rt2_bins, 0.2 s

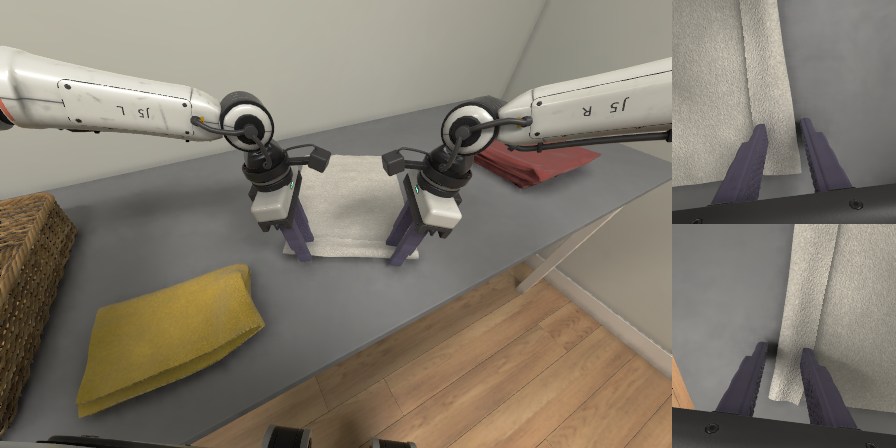R 460 -80 802, -1 21 -98, 100 7 0, 38. L 453 100 802, 2 -21 -98, -100 -7 0, 38. Base. Head 6 46. Camera 150 8 1185, 69 7 -72, 10 -100 0

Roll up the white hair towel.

0 129 128 128 128 128 128 179 128 128 128 128 129 128 180 128 128 128 128 128
